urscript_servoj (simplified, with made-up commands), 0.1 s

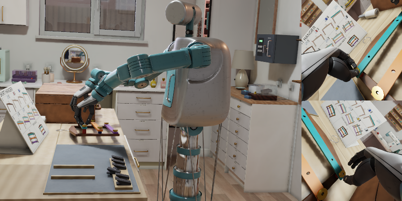R joints 42 38 -38 87 45 -63 9, 564 -252 101, 0 0 -100, 94 34 0, 33, tips 15 23 124, 24 71 125, 7 71 125. L joints 85 23 -108 90 43 -53 76, 541 67 101, 0 1 -100, -97 23 0, 7, tips 20 -37 123, 23 -58 124, 5 -60 125. Torso joints 411. Base. Camera 559 2048 530, -16 -97 -15, -99 16 5
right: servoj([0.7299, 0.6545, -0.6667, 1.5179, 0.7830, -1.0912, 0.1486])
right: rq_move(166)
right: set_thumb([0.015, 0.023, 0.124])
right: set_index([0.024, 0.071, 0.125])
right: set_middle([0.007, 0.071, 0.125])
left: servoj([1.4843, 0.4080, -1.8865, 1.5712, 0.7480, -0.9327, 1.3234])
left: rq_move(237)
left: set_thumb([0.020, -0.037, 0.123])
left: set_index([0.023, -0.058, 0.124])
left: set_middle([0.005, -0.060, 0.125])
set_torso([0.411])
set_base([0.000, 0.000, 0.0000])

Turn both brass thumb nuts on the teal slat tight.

right: servoj([0.7288, 0.6550, -0.6663, 1.5182, 0.7832, -1.0905, 0.1484])
right: rq_move(167)
left: servoj([1.4703, 0.4033, -1.8876, 1.5596, 0.7362, -0.9250, 1.3258])
left: rq_move(255)
left: set_thumb([0.018, -0.056, 0.115])
left: set_index([0.022, -0.050, 0.121])
left: set_middle([0.005, -0.050, 0.120])
set_base([0.000, 0.000, -0.0003])
